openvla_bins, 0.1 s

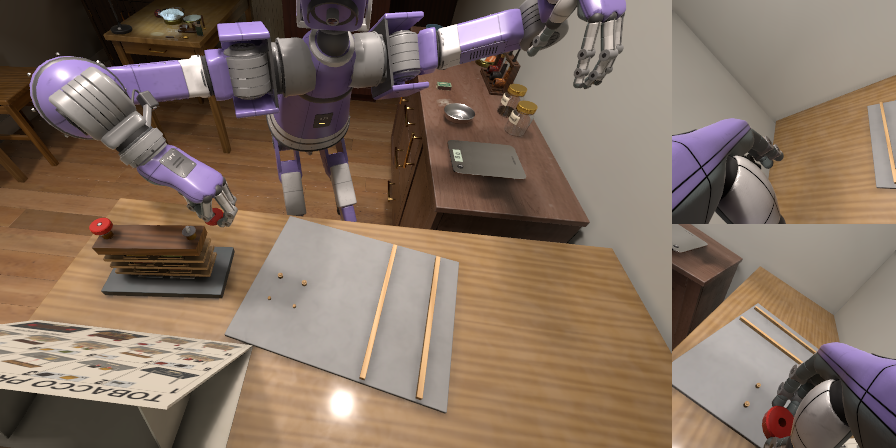R -215 -16 558, -4 65 76, 96 22 -14, 26, tips 15 26 124, 24 67 125, 7 67 125, -10 42 56. L 372 -270 540, -4 64 76, -29 -74 61, 96, tips 15 12 123, 21 -106 124, 4 -106 125, -13 -107 122. Base. Camera 1438, 4 -64 -76

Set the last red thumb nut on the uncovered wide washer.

114 128 127 128 128 128 30 128 128 128 128 128 128 128 128 128 128 128 128 128 128 128 128 128 128 255 128 128 128 128 128 128 128 128 128 128 128 128 128 128 128
